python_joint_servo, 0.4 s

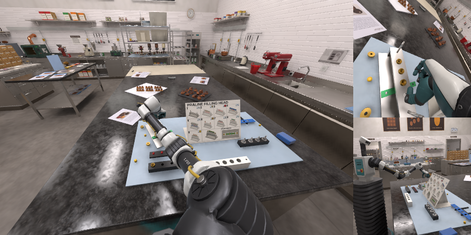R joints 41 35 65 1 -87 50, 519 -600 152, 0 5 -100, 36 -93 -4, 21, tips 16 22 107, 17 72 108, 6 43 71, -10 41 61, -21 39 56. Torso joints 445. Base. Head -58 34. Camera 39 -81 666, 43 -70 -57, -85 -53 0
arm.servo_j([0.710, 0.616, 1.137, 0.009, -1.520, 0.881])
arm.gripper.move(0.021)
arm.move_thumb(0.016, 0.022, 0.107)
arm.move_index(0.017, 0.072, 0.108)
arm.move_middle(0.006, 0.043, 0.071)
arm.move_ring(-0.010, 0.041, 0.061)
arm.move_little(-0.021, 0.039, 0.056)
torso.move(0.445)
base.move(0.000, 0.000, 0.000)
head.move(-1.016, 0.599)

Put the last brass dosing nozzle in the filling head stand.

arm.servo_j([0.624, 0.716, 1.318, 0.292, -1.521, 0.639])
arm.move_index(0.017, 0.071, 0.108)
arm.move_middle(0.006, 0.043, 0.074)
arm.move_ring(-0.010, 0.039, 0.065)
arm.move_little(-0.022, 0.039, 0.060)
